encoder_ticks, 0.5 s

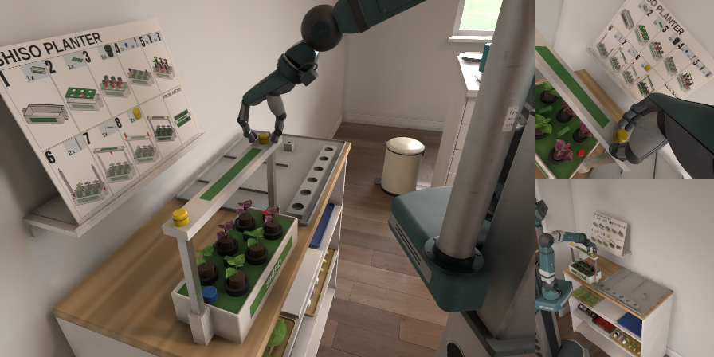R joints -70 -1 117 27 0, 214 457 1142, 0 0 -100, 35 94 0, 32, tips 15 23 124, 21 70 126, 4 71 125. Torso joints 649. Base. Camera -466 497 1438, 86 -6 -51, -9 -100 -4
1256,2040,3376,2356,2046,32,15,23,124,21,70,126,4,71,125,649,0,0,2048

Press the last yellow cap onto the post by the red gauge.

1260,2039,3376,2356,2048,28,15,23,124,21,69,125,5,70,125,649,0,0,2048
